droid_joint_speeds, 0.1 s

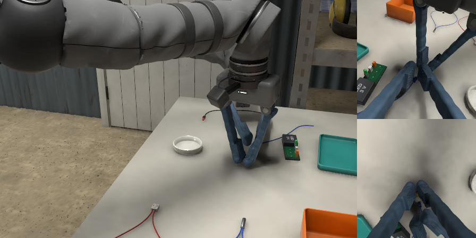R joints 70 -2 -72 41 95 -101 8, 662 8 19, 3 4 -100, -91 42 -1, 3. L joints 53 16 -45 38 -92 84 -117, 681 53 36, 8 -91 -41, -100 -9 0, 5. Camera 585 -627 398, -7 90 -43, 100 7 -1

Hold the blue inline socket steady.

[0.00, -0.03, 0.00, -0.04, 0.00, 0.01, -0.12, 0.99, -0.01, -0.04, 0.00, -0.07, 0.01, -0.01, -0.06, 1.00]
